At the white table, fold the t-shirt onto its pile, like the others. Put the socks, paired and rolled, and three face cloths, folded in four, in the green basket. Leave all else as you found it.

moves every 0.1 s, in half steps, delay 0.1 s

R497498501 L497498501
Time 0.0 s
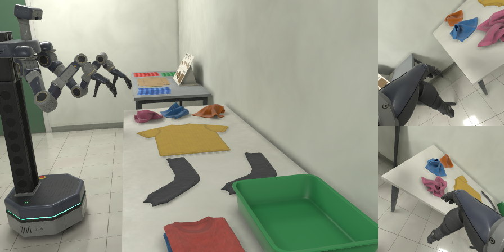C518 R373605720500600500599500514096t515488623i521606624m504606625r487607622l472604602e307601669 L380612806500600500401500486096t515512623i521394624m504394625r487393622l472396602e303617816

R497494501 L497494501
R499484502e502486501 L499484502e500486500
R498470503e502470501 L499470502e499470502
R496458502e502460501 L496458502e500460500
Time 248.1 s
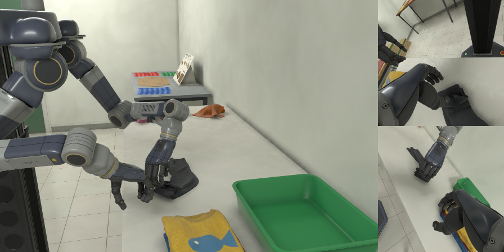C518 R458617444507600506574491567041t515519624i521575625m504575625r488576622l473578610e362582422 L471630500509599512560485578046t515484624i521422625m504422625r488422622l472420609e431590562

L503518499514502490500
L503518499514502490500
L503518499515502488500
L503518499512502489500
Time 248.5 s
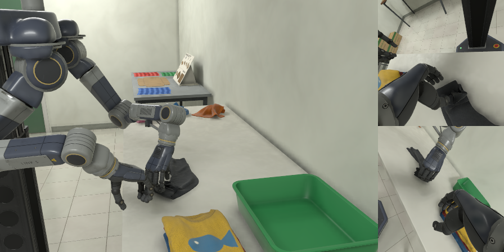C518 R458617444507600506574491567041t515519624i521575625m504575625r488576622l473578610e362582422 L473634500517596522560472575046t515484624i521422625m504422625r488422622l472420609e432590561

L501520503507502493500
L500520504
L500518504
L499516502
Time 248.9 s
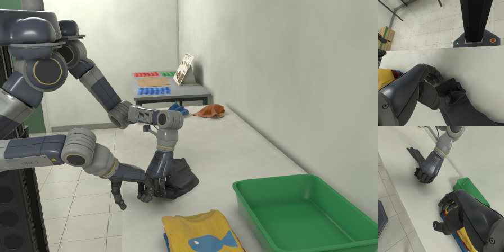C518 R458617444507600506574491567041t515519624i521575625m504575625r488576622l473578610e362582422 L474638501522594527559465573046t515484624i521422625m504422625r488422622l472420609e432590560

L499510502
hold
hold
L496500502t500495500i500504500m500504500r500505500l500504500
L498502503t500494500i500505500m500505500l500505500
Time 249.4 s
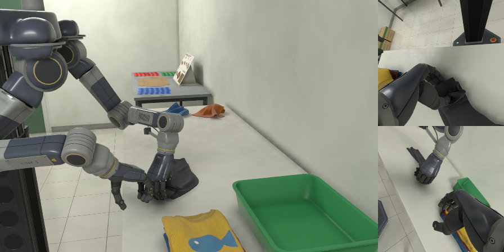C518 R458617444507600506574491567041t515519624i521575625m504575625r488576622l473578610e362582422 L474640501522594527559466573046t515484624i521422625m504422625r488422622l472420609e431590560

L500502504i500505500m500505500r500505500l500505500
L500502504t500495500i500505500m500505500r500506500l500505500
L501502503t500496500i500505500m500505500r500506500l500505500
L501502503t500496500i500505500m500505500r500506500l500505500
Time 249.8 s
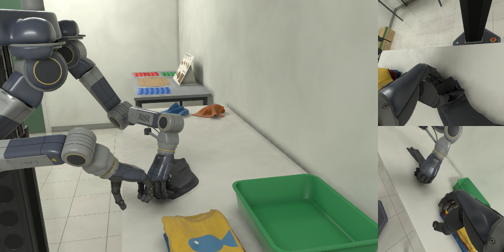C518 R458617444507600506574491567041t515519624i521575625m504575625r488576622l473578610e362582422 L474641501522594527559466573033t515477624i521429625m504429625r488429622l472427609e431591560

L500500504t500496500i500505500m500505500r500506500l500505500
L500502504t500495500i500505500m500505500r500506500l500505500
L500502504t500495500i500505500m500505500r500506500l500506500
L500502504t500495500i500505500m500505500r500506500l500506500
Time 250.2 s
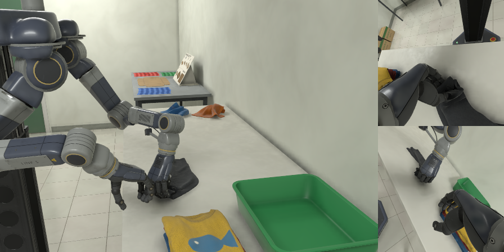C518 R458617444507600506574491567041t515519624i521575625m504575625r488576622l473578610e362582422 L474641502522594527559466573023t515473625i521435625m504435625r488436622l472432609e431591560

Lt500495500i500505500m500505500r500506500l500506500
Lt500495500i500505500m500505500r500506500l500506500
Lt500494500i500505500m500505500r500506499l500506500
Lt500494500i500506500m500505500r500506499l501506500
